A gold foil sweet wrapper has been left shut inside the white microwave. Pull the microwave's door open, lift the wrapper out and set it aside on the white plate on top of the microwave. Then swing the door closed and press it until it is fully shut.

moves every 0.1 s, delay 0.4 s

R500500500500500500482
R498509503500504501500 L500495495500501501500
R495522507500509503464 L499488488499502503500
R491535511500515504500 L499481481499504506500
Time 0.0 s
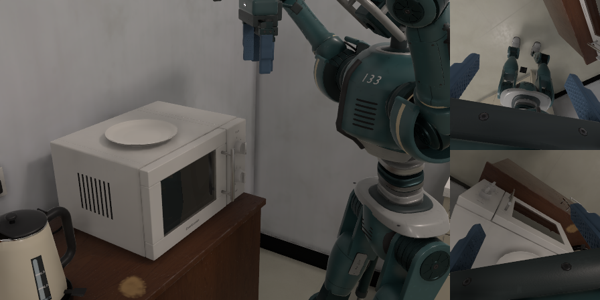C523 R524571566500600500522500402110e542530636 L515555492499600500478500598110e576517451

R489543514500519505464e501513514 L499478477499505507500
R488550516501521505500e501513514 L498474473498505508500
R488553517501522505466e498515512 L498471471498506508500
R488555516500523505500e491523511 L498471472498506508500
R488556515500523505500e487527509 L497473473498505508500
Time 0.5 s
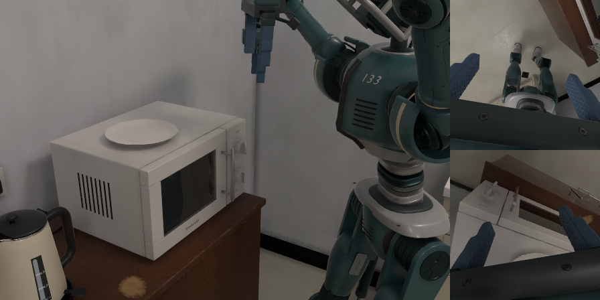C523 R521583569496600501505501400078e542534639 L515549486493600499483499598110e578517449

R490553513500520504500e486528507 L498477476498504507500
R491549510500517503500e485528504 L499480480498504506500
R493542507500514502500e485528502 L499486486499503504500
R495534505500511502500e488522500 L499494494
R497523503
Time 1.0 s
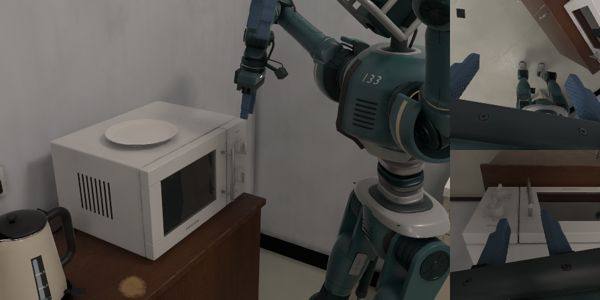C523 R514612577488599506464501407040e539544646 L514534471478598498492501600110e584517444

R499509501500502501500
R500501500
hold
R499499500500500500504
R497502497
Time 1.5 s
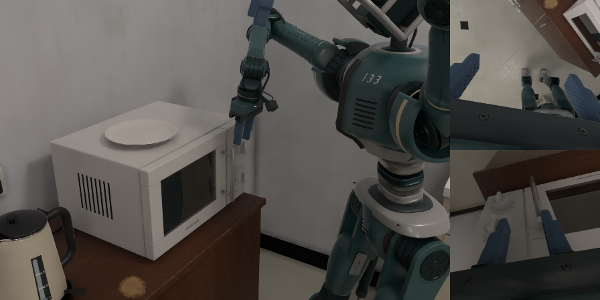C523 R511630581486599508447500416040e532557647 L514529466474596497496502600110e586517443

R493506493500500500496
R490511492
R489516494500500500493
R490520497
R492522501500499500494e493516498
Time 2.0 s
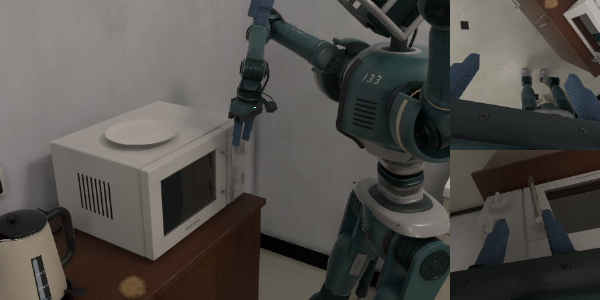C523 R510631579486599508446500416040e530556645 L514529466474596497496502600110e586517443

R494520503e496518502
R495515503500500500500
R497509502
R499504501
hold
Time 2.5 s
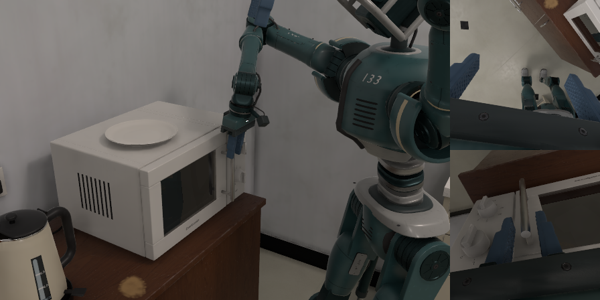C523 R505642578486599509447500415027e526562642 L514529466474596497496502600110e586517443

R500500500500500500472
hold
hold
hold
hold
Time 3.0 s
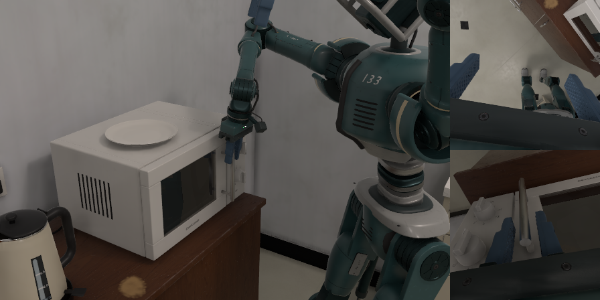C523 R504644579486599509447500415026e526564642 L514529466474596497496502600110e586517443

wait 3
R502500497499501500500
R505500495499503500500
R511500490499505500500
R518500484499507500500
R526499475499510500500
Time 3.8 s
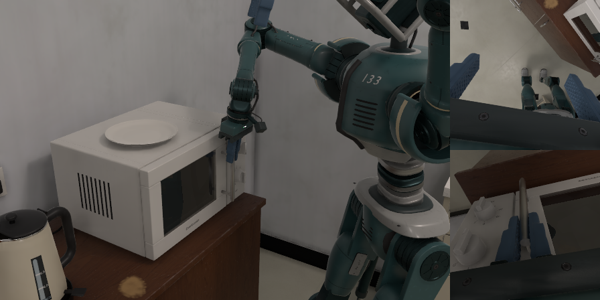C523 R504644579487599509447501415011e525564642 L514529466474596497496502600110e586517443

R527499471499513500500
R529499465499515500500
R532499458499518500500e476494448
R531499453499519500500e479494440
R529499451499519499500
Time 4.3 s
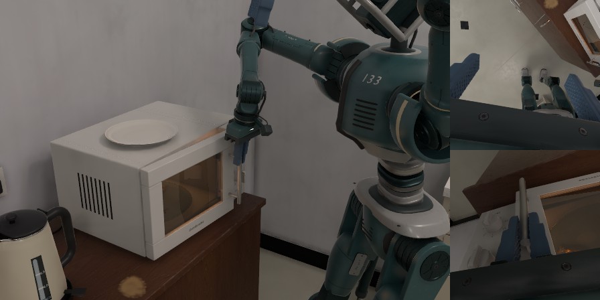C523 R511644573487599511437501422011e521563636 L514529466474596497496502600110e586517443

R525499450499519499500
R522499449499519499500
R518499448499519499500
R516499447500519499500
R512499447500519499500e506505449
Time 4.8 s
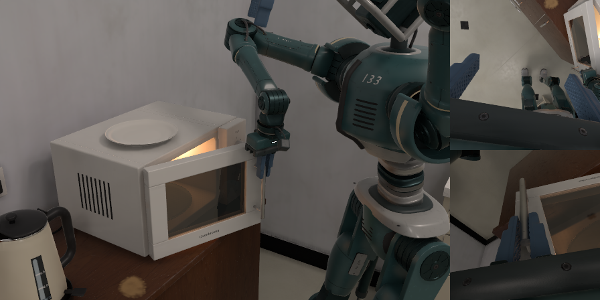C523 R526644551491599515415500448011e510561608 L514529466474596497496502600110e586517443

R508499447499519499500
R505499446499519499500
R501499446499519499500
R498499446499519499500
R494499447499518499500
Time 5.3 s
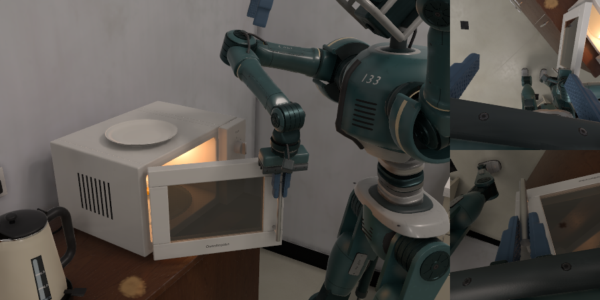C523 R533644522496598517402499482011e509564578 L513529466474597497496502600110e586517443

R492499450499517499500
R491499455498515499500
R493499463498512499500
R496498473498508499500e509531486
R500499485498504499500e503532496
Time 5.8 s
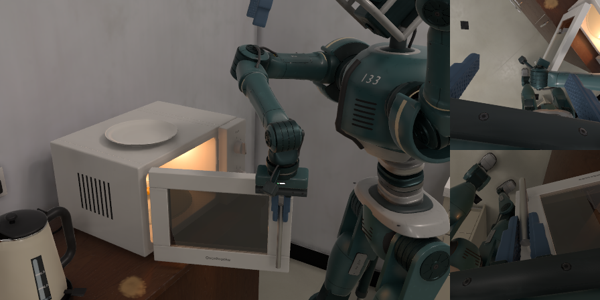C523 R529644494502598518402499519011e517570555 L513529466474597497496502600110e586517443

Re500516501
R506499496498500499500
hold
R506499497498500499517
R503499498
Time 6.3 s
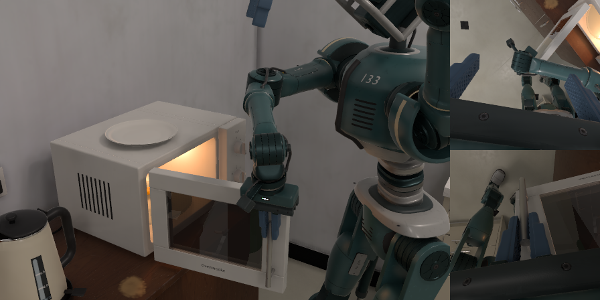C523 R523644478506598517408498539011e524582543 L513529466474597497496502600110e586517443

R500497499498499499523
R495489501
R494479500
R496466497
R498457496499500500500
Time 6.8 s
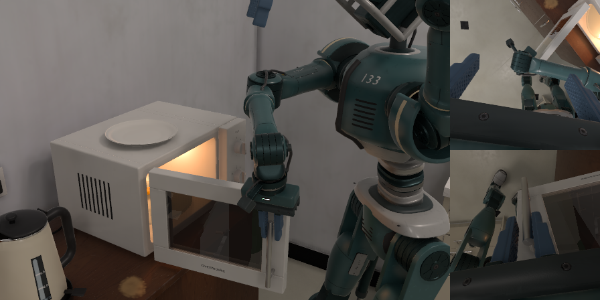C523 R524644478506599516408499539022e524582543 L513529466474597497496502600110e586517443

R499457494494500499500e497483505
R498464493490500498500
R498475490485501497500
R499484487481501496500
R500492487480501496500
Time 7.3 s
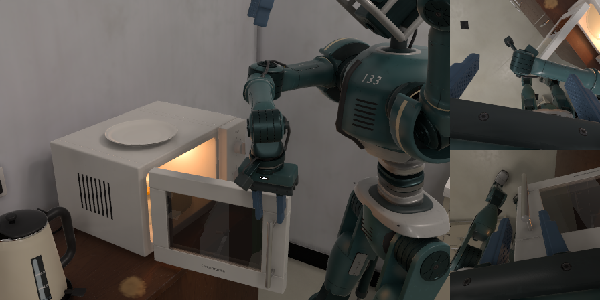C523 R522629477506599514408500539035e524575543 L514529466474596497496502600110e586517443

R499496489483500496500
R499499494490500497500
R500500498496500499500
hold
hold
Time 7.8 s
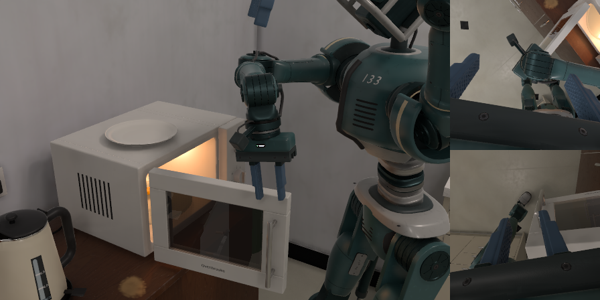C523 R522617471512598485409516537035e518573553 L514529466474596497496502600110e586517443

R503494492492495503500
R507487483484488506500
R510481476476483508500
R512476472471480509500
R513473470467477511500
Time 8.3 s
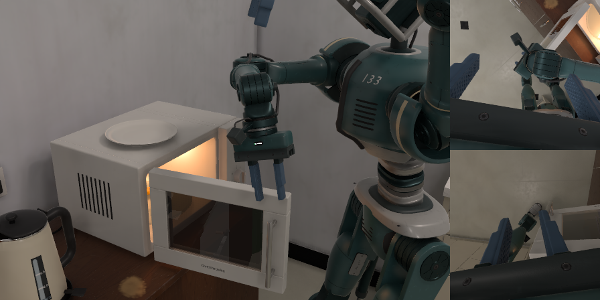C523 R522617469514596476409522535035e515575556 L514529466474596497496502600110e586517443

R514472469464475512500
R515471470464475512500
R516471472464476511500
R515472476465479510500
R511474483467482508507
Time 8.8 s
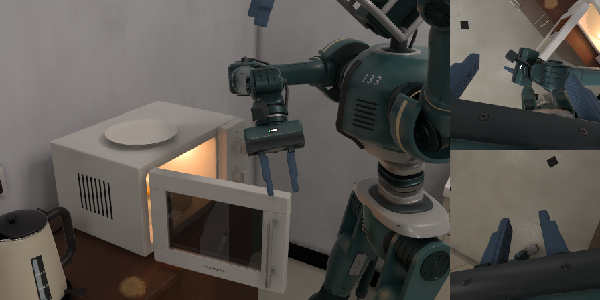C523 R528605454515575436401511488035e512583562 L514529466474596497496502600110e586517443

R506478494469488505500
R501483506471495500507
R495487518472501495500
R491489527474505491506
R488491532475507488500
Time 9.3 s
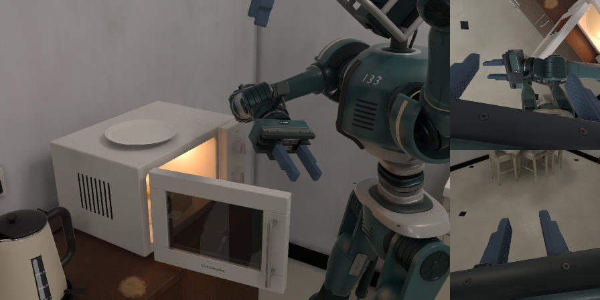C523 R536592442536534413414477455040e515599561 L514529466474596497496502600110e586517443

R488493531476507489500
R492496520485505493500
hold
R500500500
R500501499500499500500
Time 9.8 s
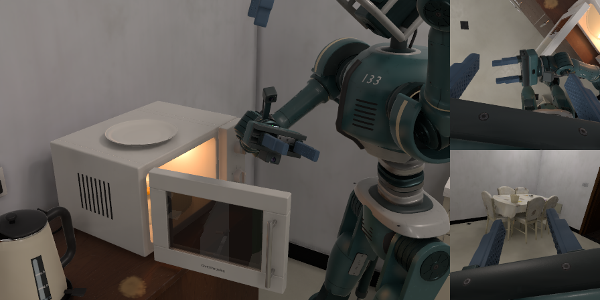C523 R534584452535484408410467472053e526627569 L514529466474597497496502600110e586517443

R501500500
R500500502499500499500
R492500512497504496500
R483501525495507493503
R477502536493510491500
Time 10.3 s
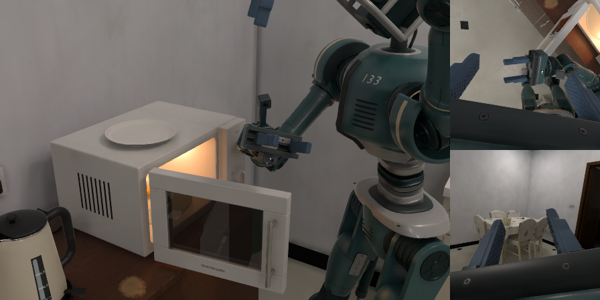C523 R532583457530469410407469480053e533636571 L514529466474597497496502600110e586517443

R473503543491512489500
R470504547490514487500
R468507548491516487500
R467512548493519488500
R468518546496521490500
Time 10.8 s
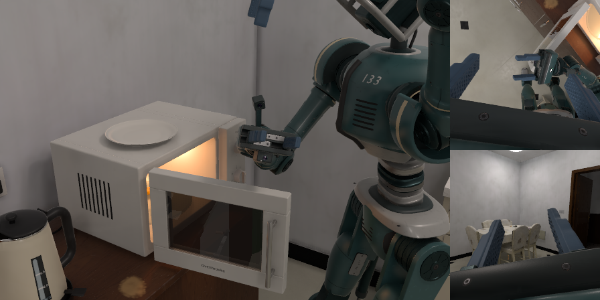C523 R526583467518461410403477491056e538642578 L514529466474597497496502600110e586517443

R469526543499523491500
R468531541502525492500
R469534540504527493500
R469536540505529493500
R471537540505529493500e524503514
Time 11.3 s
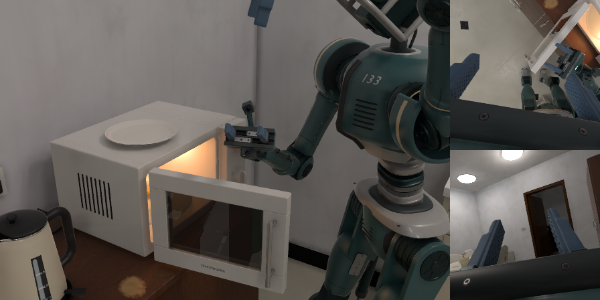C523 R509588492480448417403499524056e555653594 L514529466474597497496502600110e586517443

R471538540505529493500e530505502
R472538540505528492500
R472539541505527492500
R474541540505526490500
R477542538505525489500
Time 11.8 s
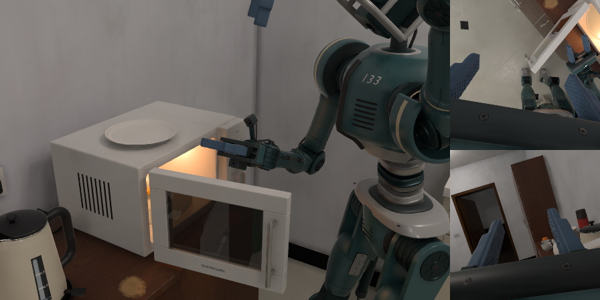C523 R491609516432460439431508572056e571656607 L514529466474597497496502600110e586517443

R480545537504524486500
R483547535503522484500
R485548534503521483500
R486549532503520482500e500501482
R487547530502519483500e493500485
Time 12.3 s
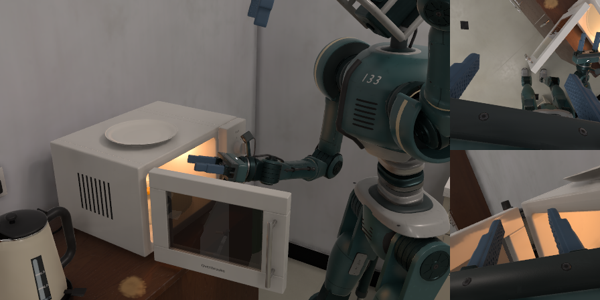C523 R477628535407476473470508595056e580658603 L514529466474596497496502600110e586517443

R488543529502518484500e489500487
R491536525502516486500e487500490
R494530519501513488500e487499492
R496516511
R499505504500502498500
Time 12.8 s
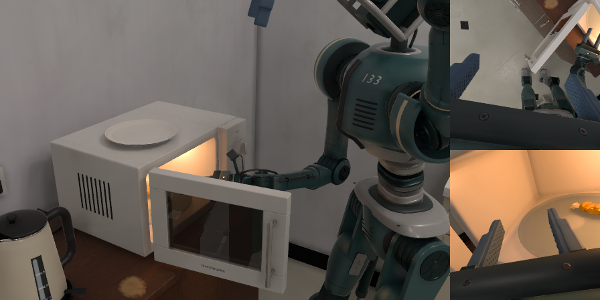C523 R468653553401507511511506599056e582658594 L514529466474596497496502600110e586517443

R500500500
hold
hold
hold
R491501511500502499526
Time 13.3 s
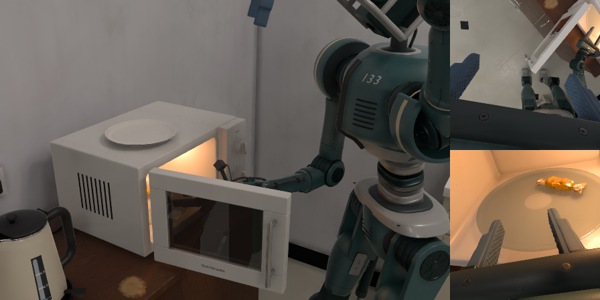C523 R465666562407522529530500595056e577658591 L514529466474596497496502600110e586517443

R481503523499505498540
R474504532499507497540
R470504536498508496538
R468504537498509495500
R469504535498509495500
